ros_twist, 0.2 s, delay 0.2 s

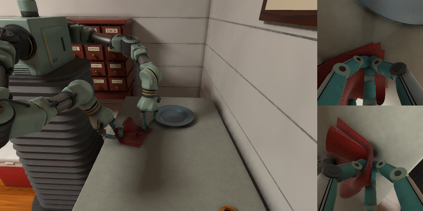R 389 -204 35, 40 23 -89, -91 24 -35, 0, tips 0 -13 147, 5 2 147, -5 4 147. L 501 -124 19, -9 -18 -98, 100 0 -9, 0, tips 0 4 147, 4 -5 148, -5 -4 149. Camera 584 -812 500, -3 88 -47, 100 4 1

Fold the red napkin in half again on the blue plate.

right_twist: {linear: {x: 0.000, y: 0.000, z: 0.000}, angular: {x: 0.00, y: 0.00, z: 0.00}}
right_gripper: {position: 0.037}
right_thumb: {thumb_x: 0.000, thumb_y: 0.000, thumb_z: 0.000}
right_index: {index_x: 0.000, index_y: 0.000, index_z: 0.000}
right_middle: {middle_x: 0.000, middle_y: 0.000, middle_z: 0.000}
left_twist: {linear: {x: 0.013, y: 0.027, z: 0.000}, angular: {x: 0.00, y: 0.00, z: 0.00}}
left_gripper: {position: 0.049}
left_thumb: {thumb_x: 0.000, thumb_y: 0.000, thumb_z: 0.000}
left_index: {index_x: 0.000, index_y: 0.000, index_z: 0.000}
left_middle: {middle_x: 0.000, middle_y: 0.000, middle_z: 0.000}
